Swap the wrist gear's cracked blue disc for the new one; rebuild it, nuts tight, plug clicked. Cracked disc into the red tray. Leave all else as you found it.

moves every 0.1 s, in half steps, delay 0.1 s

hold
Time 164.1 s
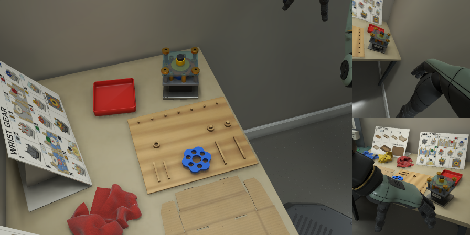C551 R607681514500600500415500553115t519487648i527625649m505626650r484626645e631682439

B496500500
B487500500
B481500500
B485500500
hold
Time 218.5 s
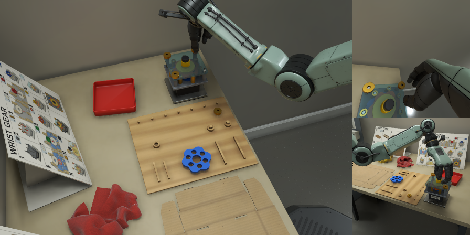C551 R514697493500600499539500592036t519529648i531584650m508584650r487548579e575665416

R490518527502522501500
R495516516500514500500
R496508510500508500500
hold
hold
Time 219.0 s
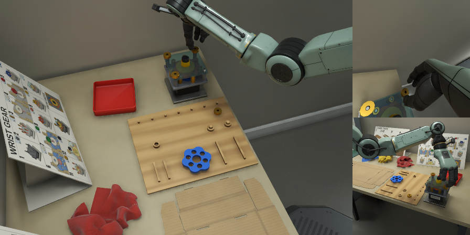C551 R512700499500600500553500585036t519529648i531584650m508584650r487548579e569656421

hold
hold
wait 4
R500520500
R500536500
R500534500
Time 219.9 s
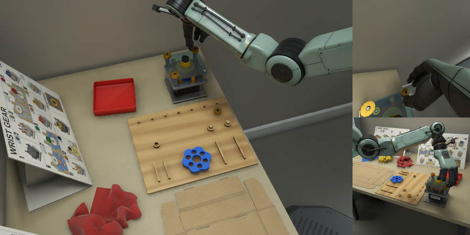C551 R512701499500600500552500585036t519529648i531584650m508584650r487548579e569656421

R498522499
hold
R500502500
hold
hold
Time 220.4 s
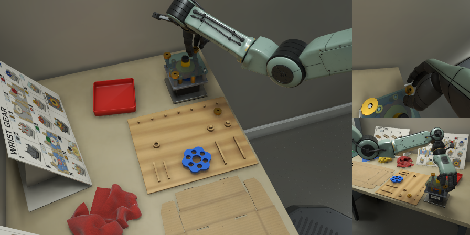C551 R512707499500600500552500585036t519529648i531584650m508584650r487548579e569657421

Rt500501500i500499500m500498500
Rt500504500i500495500m500495500
Rm500495500
Rt500504500i500495500m500495500
Rt500504500i500495500m500495500
Ri500495500m500495500
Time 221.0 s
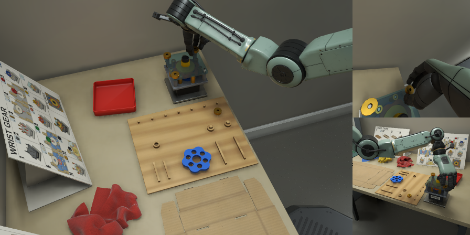C551 R512707499500600500552500585026t519533648i531578650m508578650r487548579e569657421

Rt500504500i500495500m500495500
Rt500499500i500495500m500499500
R500500500500496500500t500501500i500499500m500499499
R500500500500470500500t501510497i499496498m500495497r500500499
R500500500500442500500t502520494i498493497m500491496r500500496
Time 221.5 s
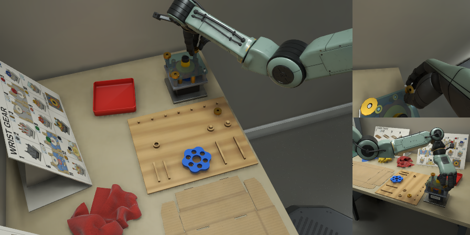C551 R512707499500600500549500587021t519534649i531574650m508575650r487548579e570657421

R501500498500430500500t502523493i498490497m500489496
R500498500502430501500t502524492i498489496m500488495r500500496
R502498501501430503500r500500497
R502500501499430502500r500500497
R500500500500432500500r500501497
